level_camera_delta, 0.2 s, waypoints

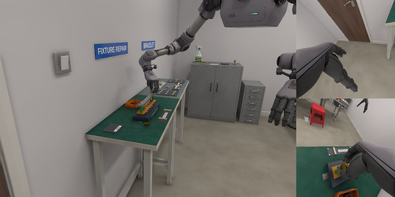R 41 352 1289, 0 100 1, 47 0 -88, 28, tips 14 22 125, 22 65 124, 5 66 125, -12 43 56, -28 40 51. L 480 270 645, 0 100 0, 79 0 62, 96, tips 15 12 123, 26 -105 124, 5 -106 125, -16 -106 122, -40 -102 103. Base. Camera 476, 0 30 95, 100 -1 0

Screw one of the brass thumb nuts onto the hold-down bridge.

R515501491500500500499t501503499i500503500m500502500r500500500l500499500 L501500499500500500500 B500500500
